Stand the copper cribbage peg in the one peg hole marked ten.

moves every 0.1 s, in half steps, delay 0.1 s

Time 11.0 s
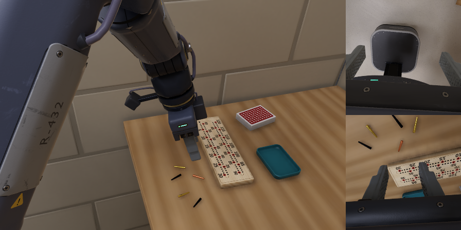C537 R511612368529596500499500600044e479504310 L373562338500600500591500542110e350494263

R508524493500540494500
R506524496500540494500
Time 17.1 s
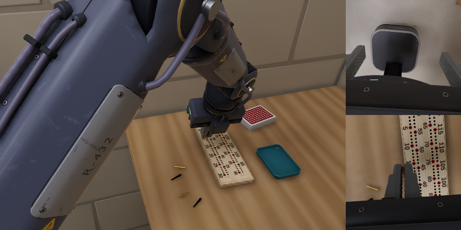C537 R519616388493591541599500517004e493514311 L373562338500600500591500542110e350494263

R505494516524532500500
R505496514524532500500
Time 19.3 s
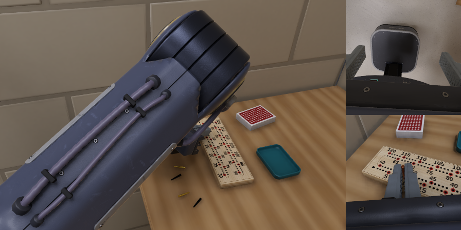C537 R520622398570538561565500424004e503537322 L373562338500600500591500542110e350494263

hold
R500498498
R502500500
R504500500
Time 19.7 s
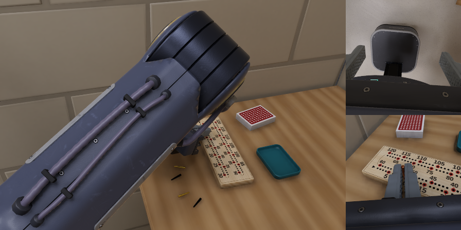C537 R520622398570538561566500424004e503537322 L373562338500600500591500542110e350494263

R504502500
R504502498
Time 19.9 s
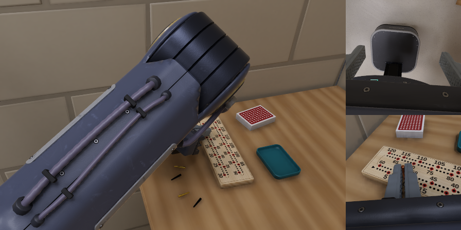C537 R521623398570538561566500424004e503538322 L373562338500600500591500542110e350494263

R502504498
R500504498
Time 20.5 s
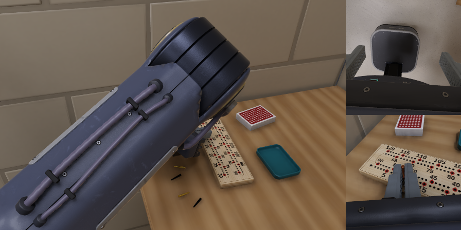C537 R521624398570538561565500424004e504539322 L373562338500600500591500542110e350494263

R498506496
R498506496
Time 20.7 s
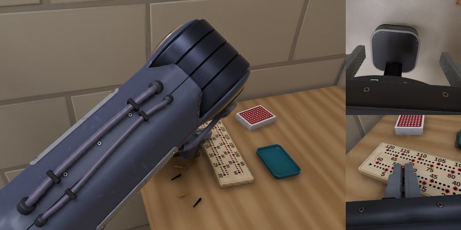C537 R521625398570538561566500424004e504540322 L373562338500600500591500542110e350494263

R498506496
R498508496
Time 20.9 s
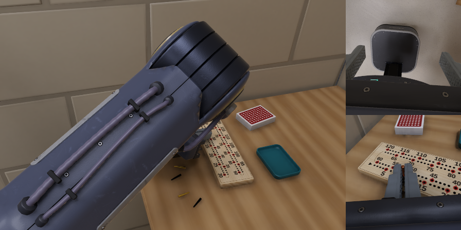C537 R521625398570537561565500424004e504540323 L373562338500600500591500542110e350494263

hold
R500506496
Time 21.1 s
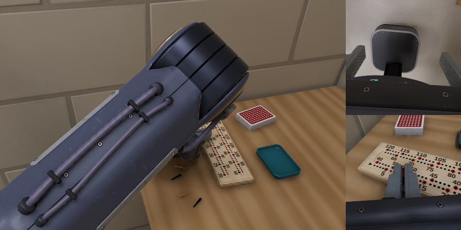C537 R521625398570537561565500424004e504541323 L373562337500600500591500542110e350494263

R500500496
R500496496
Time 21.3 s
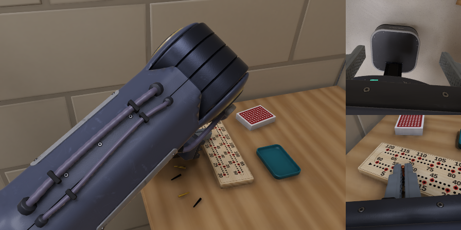C537 R521625398570537561565500424004e504541323 L373562338500600500591500542110e350494263

hold
hold
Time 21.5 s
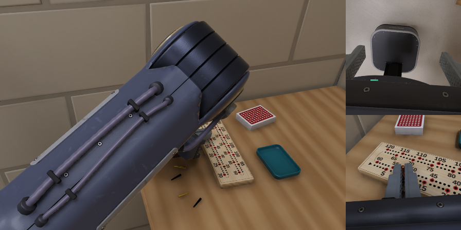C537 R521625398570538561566500425004e504540322 L373563338500600500591500542110e350494263

R498494498
hold
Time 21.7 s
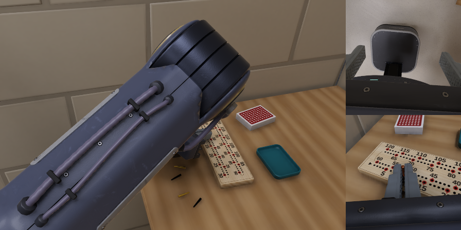C537 R521625398570538561566500425004e504540322 L373562338500600500591500542110e350494263

R498496498
R500498498
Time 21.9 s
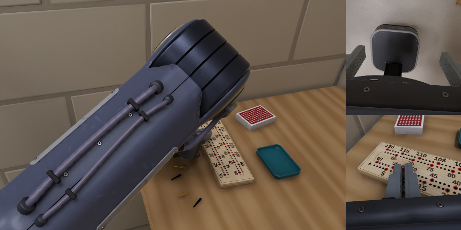C537 R521625398570538560565500424004e504540322 L373562338500600500591500542110e350494263

R500500498
hold
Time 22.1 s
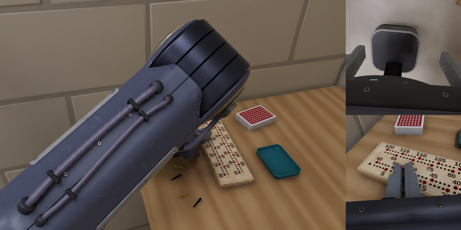C537 R521625398570538561566500424004e504540322 L373562338500600500591500542110e350494263

hold
R500498498500500500520
hold
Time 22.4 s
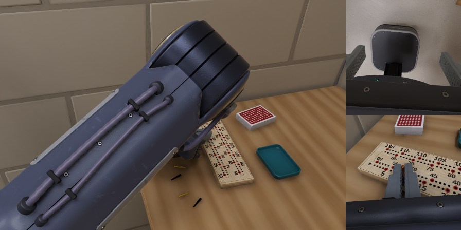C537 R521625398570538561566500424004e504540322 L373562338500600500591500542110e350494263

hold
hold
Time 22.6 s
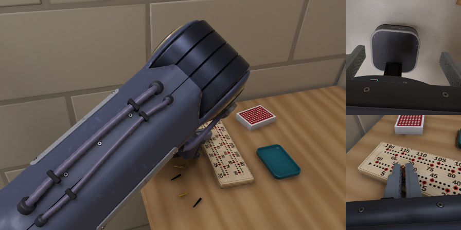C537 R521625398570538561566500424013e504540322 L373562338500600500591500542110e350494263

R498496496
R498488496
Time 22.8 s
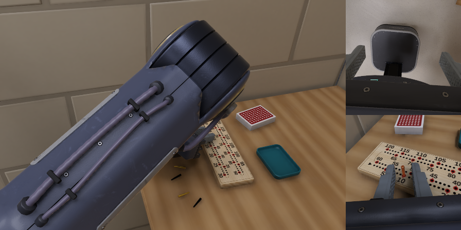C537 R521625398570538561566500424024e504540322 L373562338500600500591500542110e350494263

R496478496
R491458493
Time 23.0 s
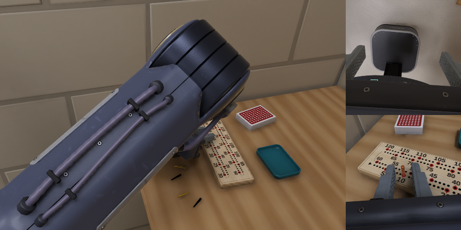C537 R521625398570538561566500424024e504539322 L373562338500600500591500542110e350494263

R485442487
R481434481
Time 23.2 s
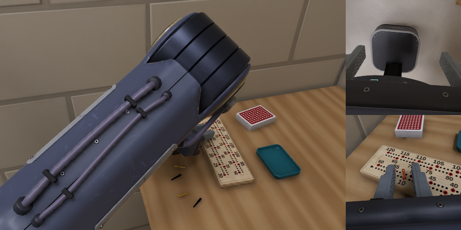C537 R521621398570538561566500424024e503536321 L373562338500600500591500542110e350494263

R478436479
R483450483
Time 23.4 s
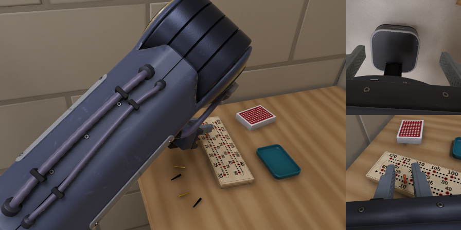C537 R519615396570538561566500425024e502530319 L373562338500600500591500542110e350494263

R487468489
R492484495
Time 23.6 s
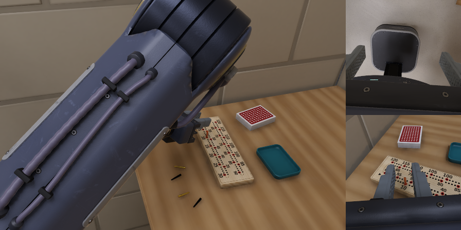C537 R517609394570538561566500425024e501526316 L373562338500600500591500542110e350494263

hold
hold
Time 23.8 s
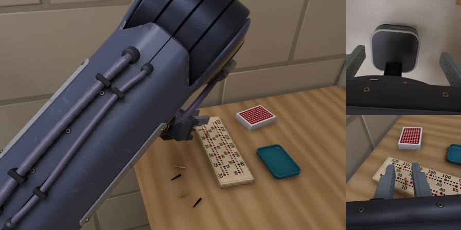C537 R516608394570538561566500425024e500524316 L373562338500600500591500542110e350494263

hold
R500498496
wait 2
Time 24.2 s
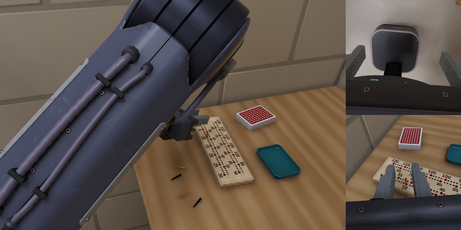C537 R516608394570538561566500424024e500524316 L373562338500600500591500542110e350494263

hold
hold
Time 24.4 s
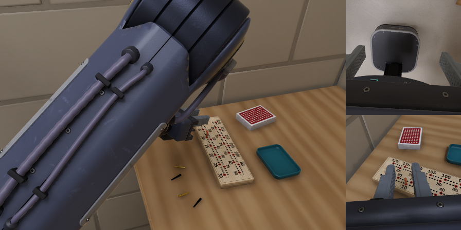C537 R516608393570538561566500424024e500524316 L373562338500600500591500542110e350494263

hold
hold
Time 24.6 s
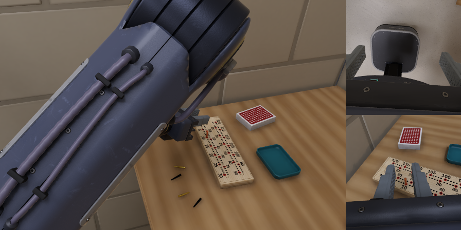C537 R516608393570538561566500424024e500524316 L373562338500600500591500542110e350494263

hold
hold
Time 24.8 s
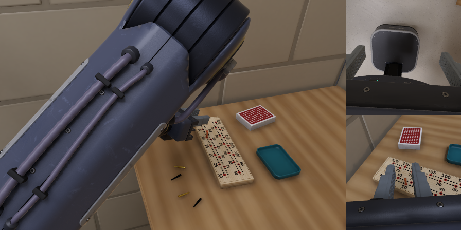C537 R516608393570538561566500424024e500524316 L373562338500600500591500542110e350494263

hold
hold
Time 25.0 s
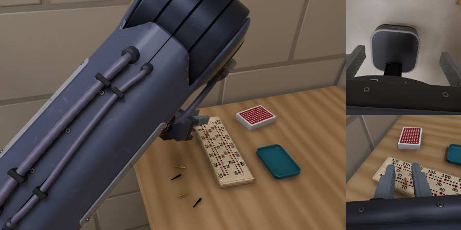C537 R516608393570538561566500424024e500524316 L373562338500600500591500542110e350494263

done
